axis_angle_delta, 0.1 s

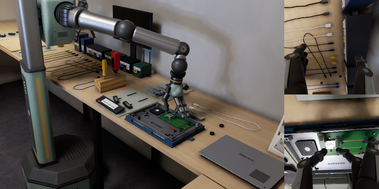R 395 -734 837, -16 -1 -99, 21 -98 -2, 22, tips 0 -21 145, 23 97 134, 0 19 147, -23 102 130. L 357 376 965, 0 0 -100, 100 0 0, 126, tips 0 76 145, 23 -74 147, 0 -74 147, -23 -74 147. Base. Camera -400 -1792 1532, 46 78 -42, 87 -50 2

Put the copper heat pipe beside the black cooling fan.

right position: -0.1 0.0 1.4; rotation: 0.07 0.99 0.11 0.1; gripper: 2.3; thumb: 0.0 0.0 0.0; index: 0.0 0.5 -0.4; middle: 0.0 0.0 0.0; ring: 0.0 0.1 -0.1
left rotation: -0.78 0.63 0.03 0.1
base: 0.0 0.0 0.0
